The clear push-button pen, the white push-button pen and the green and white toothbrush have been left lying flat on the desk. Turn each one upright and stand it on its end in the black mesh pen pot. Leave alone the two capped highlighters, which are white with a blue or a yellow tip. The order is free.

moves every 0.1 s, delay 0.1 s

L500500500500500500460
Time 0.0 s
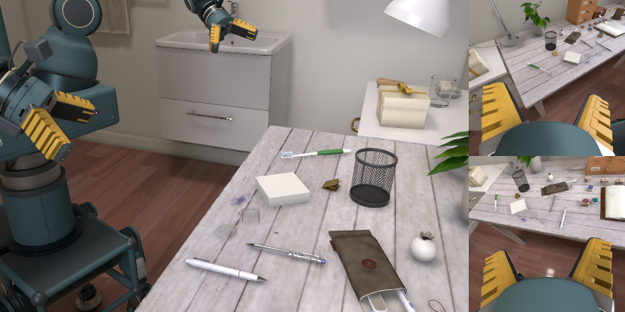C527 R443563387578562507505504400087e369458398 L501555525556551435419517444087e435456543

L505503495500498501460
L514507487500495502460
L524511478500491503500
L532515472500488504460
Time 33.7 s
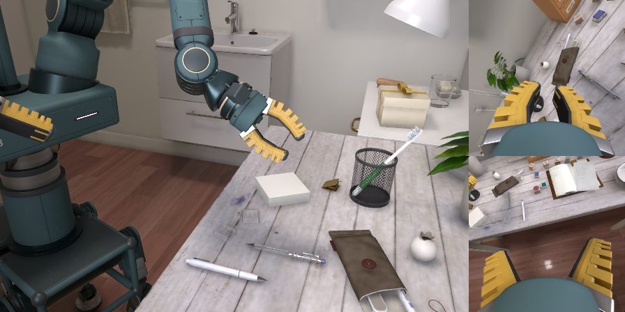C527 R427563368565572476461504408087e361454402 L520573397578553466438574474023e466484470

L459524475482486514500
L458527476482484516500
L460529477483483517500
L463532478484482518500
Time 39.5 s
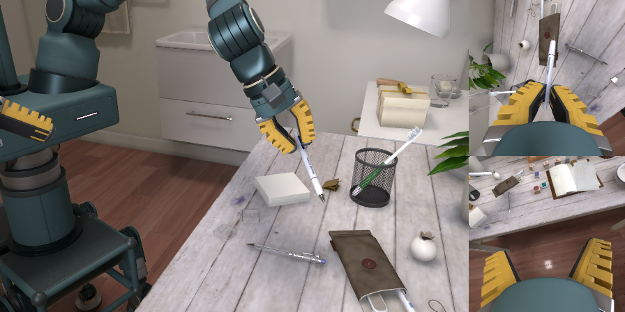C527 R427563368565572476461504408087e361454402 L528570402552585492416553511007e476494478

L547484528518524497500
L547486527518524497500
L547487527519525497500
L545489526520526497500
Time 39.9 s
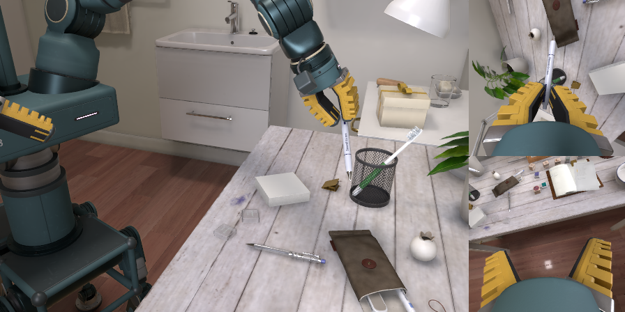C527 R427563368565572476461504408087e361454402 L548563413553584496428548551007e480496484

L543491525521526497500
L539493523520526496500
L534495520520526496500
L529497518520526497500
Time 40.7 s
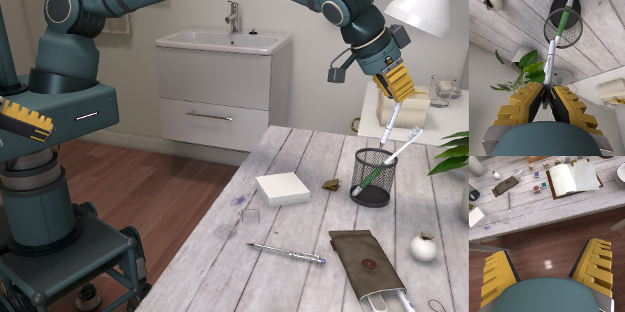C527 R427563368565572476461504408087e361454402 L576559430560580502490505599007e485508486

L502502501508510498500
hold
hold
hold
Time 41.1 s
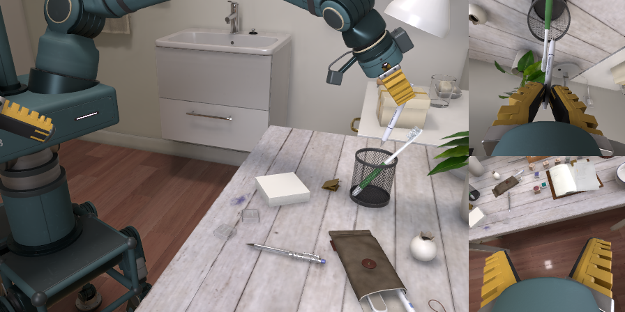C527 R427563368565572476461504408087e361454402 L578560431562578502506492599007e486509486

L499499503498499502500
L498501505496498504500
L498513505
L498527503499499502500
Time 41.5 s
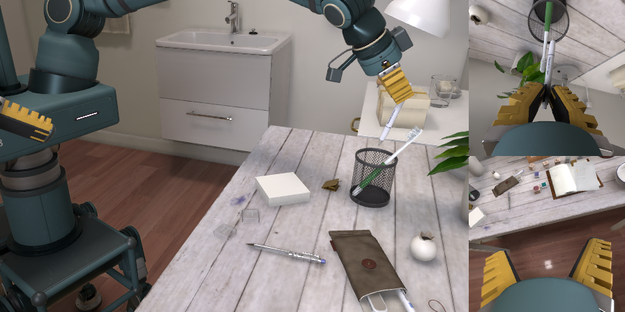C527 R427563368565572476461504408087e361454402 L577560432560580501505496600007e486508488

L497538502
L497540502
L496542503
L497539503
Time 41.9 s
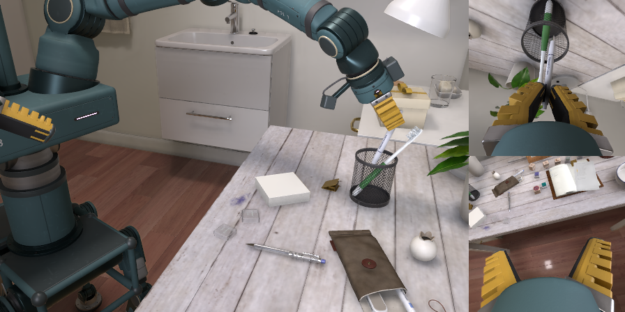C527 R427563368565572476461504408087e361454402 L576575433559581501504496600007e488513489

L498530502
L499518501
L499508500
hold
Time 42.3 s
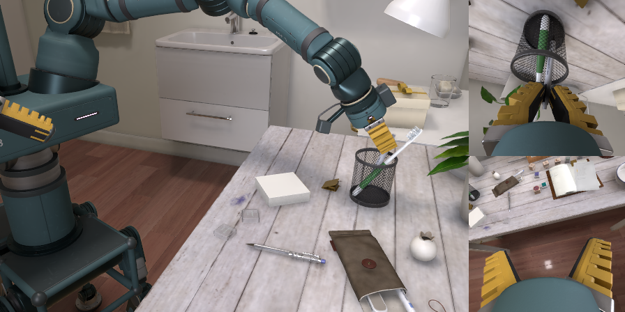C527 R427563368565572476461504408087e361454402 L575586434559581501504496600007e489518489

hold
L500499500500500500511
hold
hold
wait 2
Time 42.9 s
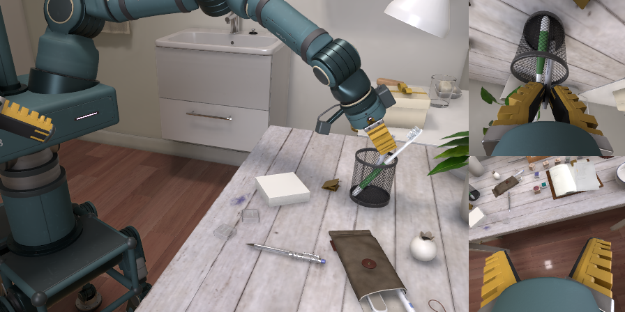C527 R427563368565572476461504408087e361454402 L575586434559581501504496600007e489519489

hold
hold
hold
hold
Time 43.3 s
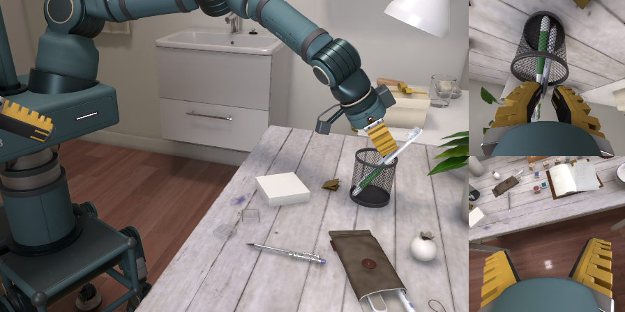C527 R427563368565572476461504408087e361454402 L575586434559581501504496600019e489519489

hold
L497493500495494501500
L493485499490487501503
L488477496484480502500
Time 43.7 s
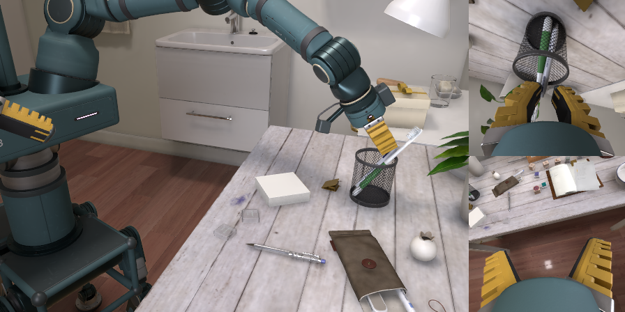C527 R427563368565572476461504408087e361454402 L574585434558581500498501600019e489518489

L483477491482476503500
L480479488480473504500
L476484485480473504500
L473488483480474504500
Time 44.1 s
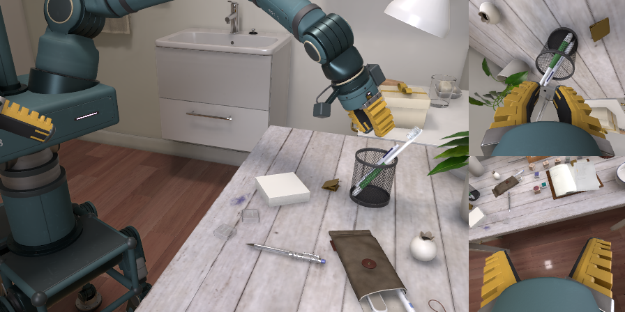C527 R427563368565572476461504408087e361454402 L567576430555584498464525590023e487509491

L471492480480474504500
L469495477480473504500
L467499476480473503500
L466502475480473503500
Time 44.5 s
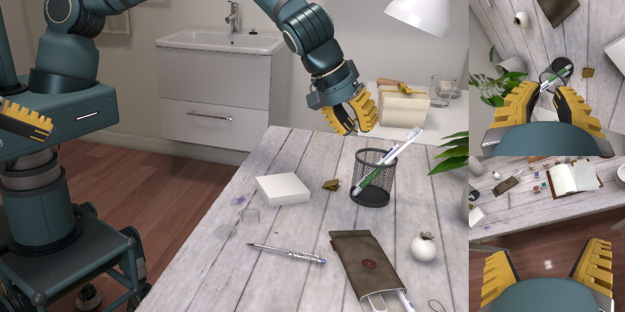C527 R427563368565572476461504408087e361454402 L555573421552585494433545560024e484502490

L466505475480473504500
L465509473479473504500
L465512473480474504500
L465515472480473504500
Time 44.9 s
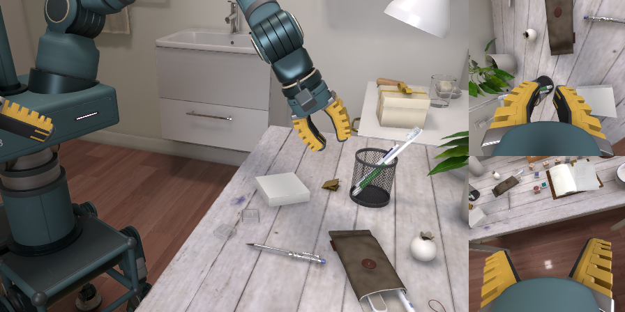C527 R427563368565572476461504408087e361454402 L540575411551585489416552517024e481498485

L466517473480473504500
L468520474480473503500
L469522476479473503500
L471524477479473504500
